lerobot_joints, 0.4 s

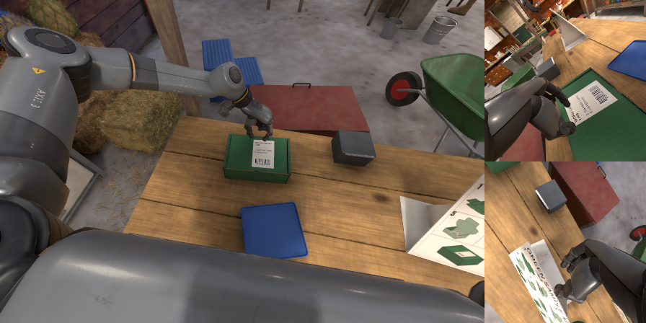R joints 51 103 -51 86 100 -95 -18, 424 -602 319, -63 -24 -74, 72 19 -67, 35, tips 17 21 123, 26 73 125, 6 73 125, -13 41 66. L joints 83 49 -106 80 -35 40 107, 539 17 117, -8 0 -100, -5 100 0, 17, tips 16 -23 124, 26 -70 125, 6 -44 75, -13 -40 67. Torso joints 715. Base. Head 9 59. Camera 120 10 634, 51 8 -86, 15 -99 0
{"right_j1.pos": 51.3, "right_j2.pos": 102.9, "right_j3.pos": -50.6, "right_j4.pos": 86.1, "right_j5.pos": 99.9, "right_j6.pos": -94.6, "right_j7.pos": -18.0, "right_grip.pos": 37, "right_thumb_x.pos": 16.9, "right_thumb_y.pos": 21.1, "right_thumb_z.pos": 123.2, "right_index_x.pos": 25.9, "right_index_y.pos": 72.7, "right_index_z.pos": 124.5, "right_middle_x.pos": 5.6, "right_middle_y.pos": 72.7, "right_middle_z.pos": 124.7, "right_ring_x.pos": -13.2, "right_ring_y.pos": 40.7, "right_ring_z.pos": 66.2, "left_j1.pos": 83.0, "left_j2.pos": 48.6, "left_j3.pos": -105.9, "left_j4.pos": 80.0, "left_j5.pos": -34.7, "left_j6.pos": 40.2, "left_j7.pos": 107.2, "left_grip.pos": 18, "left_thumb_x.pos": 16.5, "left_thumb_y.pos": -23.1, "left_thumb_z.pos": 123.7, "left_index_x.pos": 25.6, "left_index_y.pos": -70.0, "left_index_z.pos": 124.7, "left_middle_x.pos": 5.6, "left_middle_y.pos": -43.9, "left_middle_z.pos": 75.2, "left_ring_x.pos": -13.1, "left_ring_y.pos": -40.3, "left_ring_z.pos": 67.0, "t1.pos": 715.5, "forward.pos": 0.0, "left.pos": 0.0, "turn_left.pos": 0.0, "pan.pos": 8.8, "tilt.pos": 59.0}

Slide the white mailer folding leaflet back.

{"right_j1.pos": 50.4, "right_j2.pos": 104.2, "right_j3.pos": -50.7, "right_j4.pos": 84.8, "right_j5.pos": 101.1, "right_j6.pos": -92.9, "right_j7.pos": -15.5, "right_grip.pos": 37, "right_thumb_x.pos": 17.0, "right_thumb_y.pos": 20.8, "right_thumb_z.pos": 123.2, "right_index_x.pos": 25.8, "right_index_y.pos": 73.0, "right_index_z.pos": 124.5, "right_middle_x.pos": 5.6, "right_middle_y.pos": 72.8, "right_middle_z.pos": 124.7, "right_ring_x.pos": -13.3, "right_ring_y.pos": 40.7, "right_ring_z.pos": 66.3, "left_j1.pos": 84.5, "left_j2.pos": 62.2, "left_j3.pos": -105.0, "left_j4.pos": 88.7, "left_j5.pos": -35.5, "left_j6.pos": 45.0, "left_j7.pos": 104.8, "left_grip.pos": 22, "left_thumb_x.pos": 16.5, "left_thumb_y.pos": -20.0, "left_thumb_z.pos": 123.8, "left_index_x.pos": 25.6, "left_index_y.pos": -72.1, "left_index_z.pos": 124.8, "left_middle_x.pos": 5.6, "left_middle_y.pos": -43.3, "left_middle_z.pos": 74.8, "left_ring_x.pos": -13.1, "left_ring_y.pos": -40.8, "left_ring_z.pos": 66.7, "t1.pos": 715.7, "forward.pos": -0.1, "left.pos": 0.0, "turn_left.pos": 0.0, "pan.pos": 8.7, "tilt.pos": 59.0}
